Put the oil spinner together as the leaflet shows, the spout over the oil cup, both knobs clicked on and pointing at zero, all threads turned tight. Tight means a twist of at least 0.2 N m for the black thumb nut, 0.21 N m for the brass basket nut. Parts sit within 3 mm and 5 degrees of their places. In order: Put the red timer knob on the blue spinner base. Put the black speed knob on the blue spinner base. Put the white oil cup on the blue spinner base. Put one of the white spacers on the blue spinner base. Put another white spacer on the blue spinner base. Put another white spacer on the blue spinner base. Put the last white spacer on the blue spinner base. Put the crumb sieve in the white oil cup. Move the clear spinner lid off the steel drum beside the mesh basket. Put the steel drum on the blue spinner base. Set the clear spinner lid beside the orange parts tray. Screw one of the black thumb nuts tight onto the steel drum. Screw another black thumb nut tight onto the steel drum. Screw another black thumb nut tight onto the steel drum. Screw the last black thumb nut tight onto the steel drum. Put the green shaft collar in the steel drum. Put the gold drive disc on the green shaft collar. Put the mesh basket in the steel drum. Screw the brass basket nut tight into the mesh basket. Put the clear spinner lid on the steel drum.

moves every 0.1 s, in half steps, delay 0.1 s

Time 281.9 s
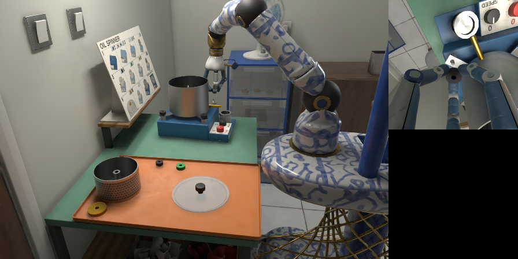C526 R516612576495600497413494452020t500484646i515509646m483510646e539526502

hold
R497512501
R497526503
R495534503
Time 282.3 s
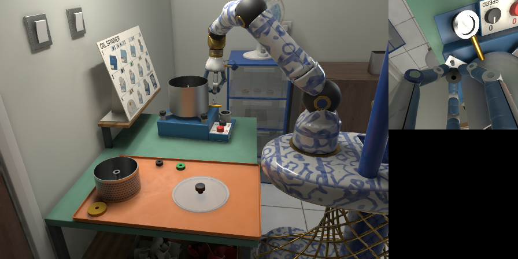C526 R516614576495600497413494452020t500484646i515509646m483510646e539527502

R497534501
R500530500e486514504
R500524500
R498514499
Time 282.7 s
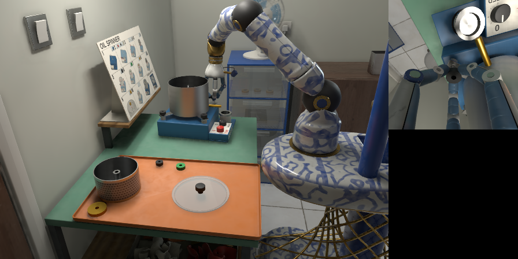C526 R515621576495600497413494452020t500484646i515509646m483510646e536530503

hold
hold
hold
R500504500
R500510500i487494494m514492493
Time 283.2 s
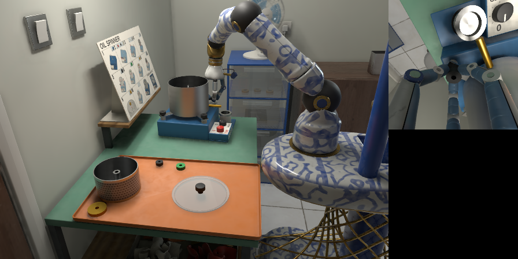C526 R515621576495600497412494452020t500484646i515509646m483510646e536530504

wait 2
Rt500507497i490495495m510494495
R500502500t500502499i496498499m504498499
Rt500499500i501500500m499500500
Rt500499500i501500500m499500500
Rt500498500i501501500m499501500
Rt500497500i502501500m498501500
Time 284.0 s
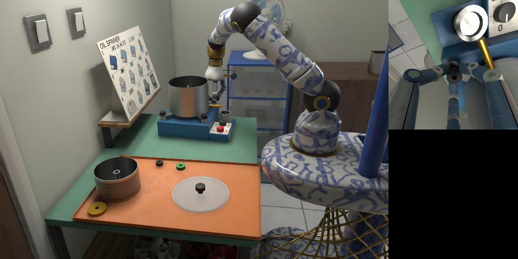C526 R515622576494600497412494452024t500482646i517510647m481512646e536530504

R500500500t500493500i505503500m495502500
hold
Rm498501500
Rm501500500
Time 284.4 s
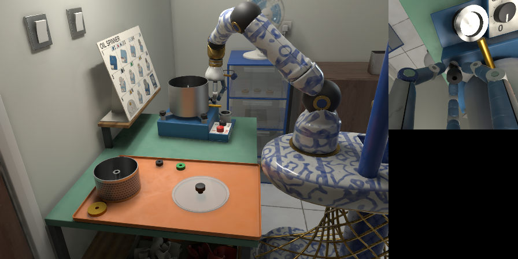C526 R515622576494600497412494452034t500476646i521513647m477513646e536530504

R498498499497500501500t500499500m501499500
R497498501496500507500
R494496505492500512500
R482500517492500512500
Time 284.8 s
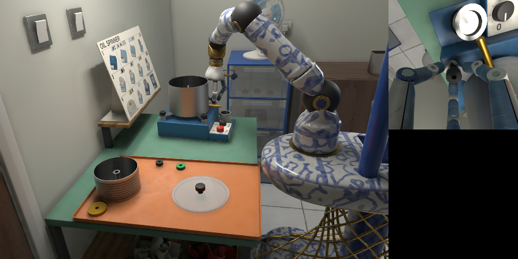C526 R515622576490599494413488452035t500475646i522513647m478513646e537530506

R471502533496500507500
R474504538499500504500
R487502536i499499499
R505500531
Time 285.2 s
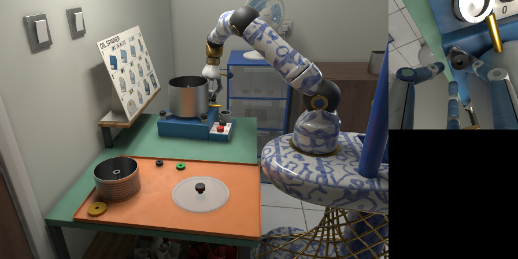C526 R510622583487599492413485452035t500475646i522514647m478513646e536535513

R521500526
R537500516
R544500505i500495500
R545500489i504491500e510484488
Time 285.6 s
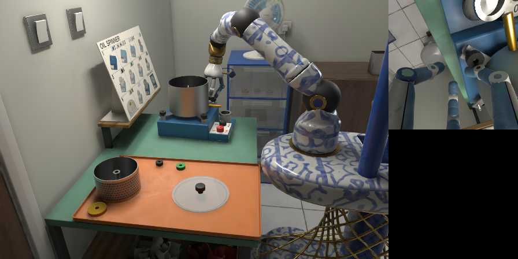C526 R515622587486599492413484453033t500475646i513519644m478513646e539535516

R537502476i510491502e507480479
R516504467i513495503e501480475
R496502467i508500502
R477500474i501502501
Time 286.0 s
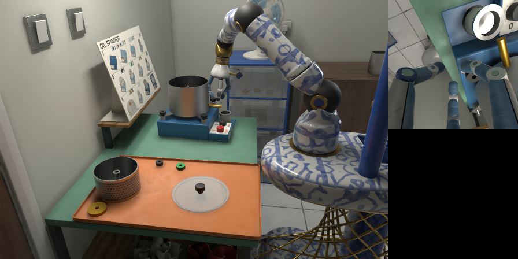C526 R519623581486599492413484453035t500475646i524510646m478513646e539531511

R464498482i499503500
R459500496
R457500510i495506500
R469500524i491505499
